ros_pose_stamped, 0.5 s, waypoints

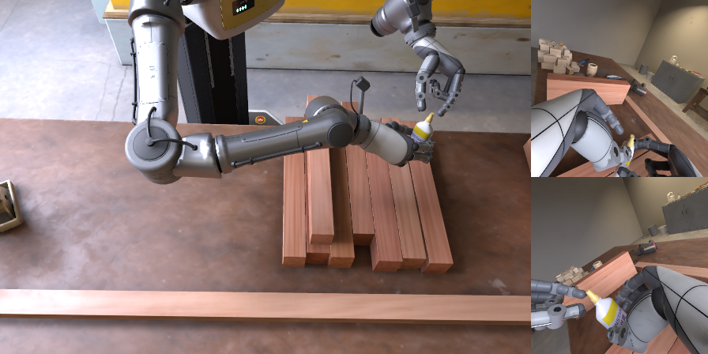R 662 -2 176, 12 86 -50, 99 -14 1, 30, tips 14 25 134, 25 71 135, 7 72 135, -11 47 60. L 648 37 237, 38 -71 -59, -87 -50 5, 12, tips 15 -31 134, 17 -70 135, 7 -47 80, -11 -43 71. Camera 869 -648 899, -41 38 -83, 68 73 0
right_pose: {position: {x: 0.6621, y: -0.0016, z: 0.1758}, orientation: {x: -0.652, y: -0.569, z: -0.380, w: 0.328}}
right_gripper: {position: 0.0303}
right_thumb: {thumb_x: 0.0145, thumb_y: 0.0254, thumb_z: 0.1337}
right_index: {index_x: 0.0251, index_y: 0.0714, index_z: 0.1354}
right_middle: {middle_x: 0.0072, middle_y: 0.0724, middle_z: 0.1352}
right_ring: {ring_x: -0.0108, ring_y: 0.0471, ring_z: 0.0601}
left_pose: {position: {x: 0.6483, y: 0.0368, z: 0.2366}, orientation: {x: 0.778, y: -0.437, z: 0.379, w: 0.245}}
left_gripper: {position: 0.0117}
left_thumb: {thumb_x: 0.0153, thumb_y: -0.0308, thumb_z: 0.1342}
left_index: {index_x: 0.0166, index_y: -0.0702, index_z: 0.1354}
left_middle: {middle_x: 0.0072, middle_y: -0.0470, middle_z: 0.0799}
left_ring: {ring_x: -0.0107, ring_y: -0.0434, ring_z: 0.0712}

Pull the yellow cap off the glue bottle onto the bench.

right_pose: {position: {x: 0.6614, y: -0.0015, z: 0.1757}, orientation: {x: -0.652, y: -0.568, z: -0.380, w: 0.328}}
right_gripper: {position: 0.0160}
right_thumb: {thumb_x: 0.0163, thumb_y: 0.0697, thumb_z: 0.1148}
right_index: {index_x: 0.0224, index_y: 0.0492, index_z: 0.1273}
right_middle: {middle_x: 0.0058, middle_y: 0.0503, middle_z: 0.1252}
right_ring: {ring_x: -0.0108, ring_y: 0.0471, ring_z: 0.0600}
left_pose: {position: {x: 0.6544, y: 0.0256, z: 0.2266}, orientation: {x: 0.779, y: -0.436, z: 0.379, w: 0.245}}
left_gripper: {position: 0.0114}
left_thumb: {thumb_x: 0.0158, thumb_y: -0.0310, thumb_z: 0.1344}
left_index: {index_x: 0.0163, index_y: -0.0703, index_z: 0.1359}
left_middle: {middle_x: 0.0071, middle_y: -0.0469, middle_z: 0.0799}
left_ring: {ring_x: -0.0107, ring_y: -0.0434, ring_z: 0.0713}
